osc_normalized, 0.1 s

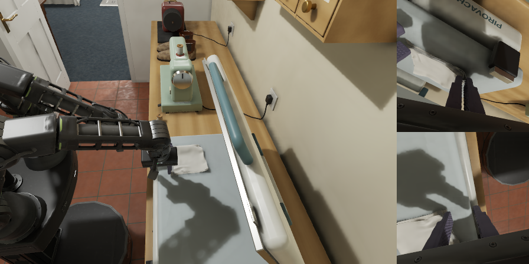R 540 -52 127, 0 25 -97, -100 0 0, 42. L 569 64 127, 78 2 -63, -20 96 -21, 7. Camera 572 -557 831, 13 70 -71, 99 -13 5

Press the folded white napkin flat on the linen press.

[0.003, 0.005, -0.021, 0.000, 0.000, 0.000, 0.24, 0.000, 0.000, 0.000, 0.000, 0.000, 0.000, 0.88]
